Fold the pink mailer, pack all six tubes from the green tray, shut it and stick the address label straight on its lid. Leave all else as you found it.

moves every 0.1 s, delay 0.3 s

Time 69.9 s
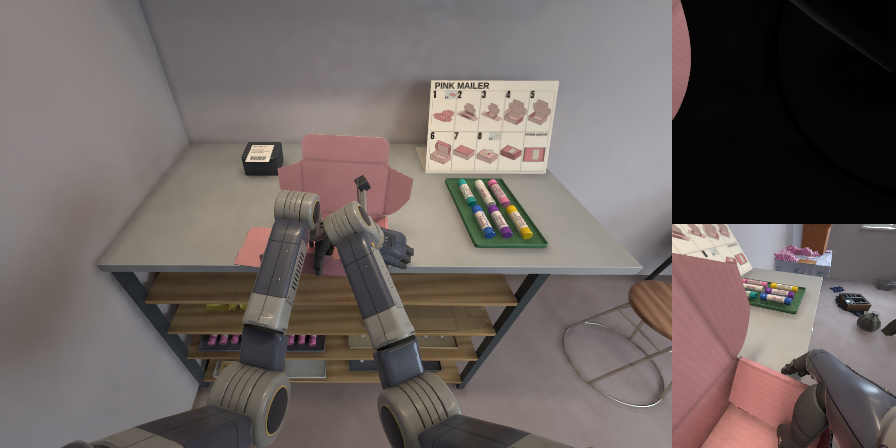C543 R528637376487584552599515500074t499508619i521593628m504602625r488603622l472602604e530623282 L494642370498599487475487404059t515496624i521422624m504422624r488424622l472422609e471621285 E500542

Ri500489499m500489502r500484500l499483503
Ri500486498m500487500r501487500l501483501
Ri499481496m501487499r501487499l503486500
Ri499481496m501487499r501487499
Ri498481496m501487498r502487498l503494499
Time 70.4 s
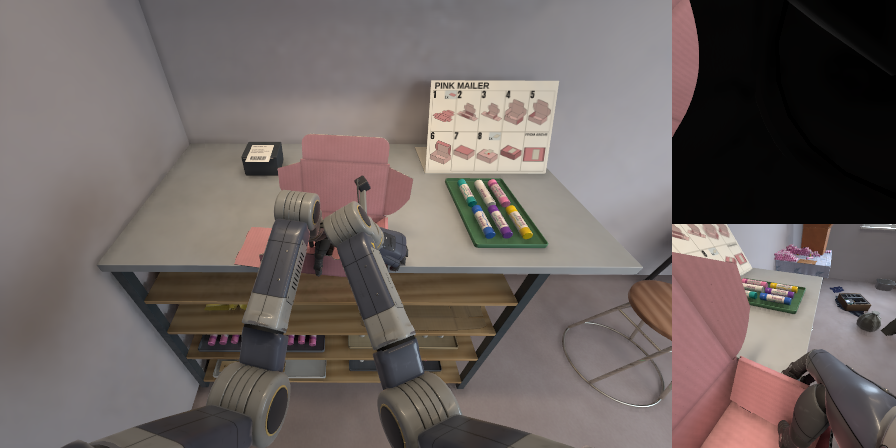C543 R528638375487584552599515500048t499512619i522572629m503579628r485575624l467575612e530623281 L494642370497599487475487404059t515496624i521422624m504422624r488424622l472422609e471621285 E500542

Ri498482495m500487498r502487498l503494498
Rt500503499i498482495m500486497r502487497
hold
hold
Ri499493497m501494497l500499499
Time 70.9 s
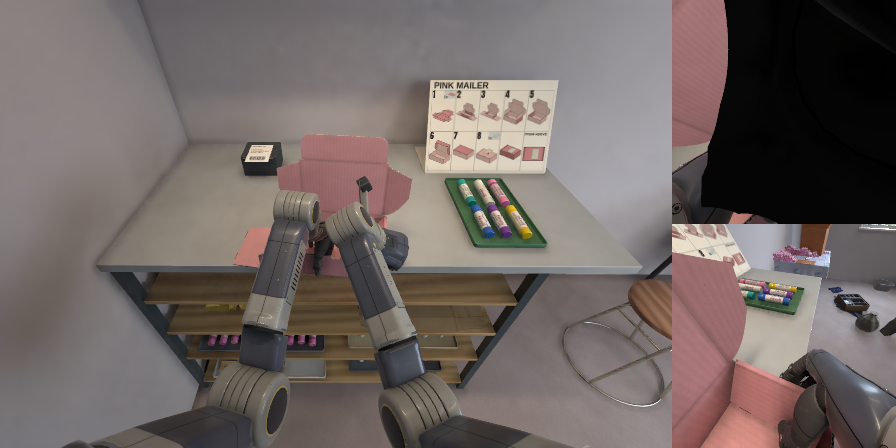C543 R529638375488585552599515499036t499512619i522563628m504563628r487562624l472560610e530623281 L493642370497599487475487404058t514496624i521422624m504422624r488424622l472422609e471621285 E500542

hold
R494498500t516510505i499485495m501491496r501494498l500492500
R497498500500499499500t516526501i498476491m501486493r501492497
R499499500t514541492i498469486m501482491r501490496l501494499
R500499500t504536489r501491496l502495498
